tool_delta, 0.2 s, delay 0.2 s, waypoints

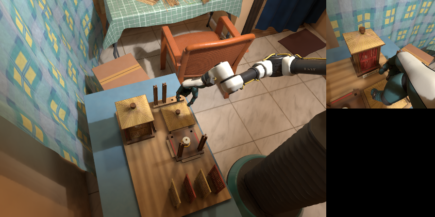R 104 847 562, -26 86 -43, -87 -2 49, 23, tips 15 20 124, 15 74 125, 6 43 74, -10 40 66, -22 39 59. Base. Camera 1100, 1 85 53, 100 -1 0

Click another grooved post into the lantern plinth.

R471561481481499533501t500500500i500501500m500500500r500501499l501500499 B500501499
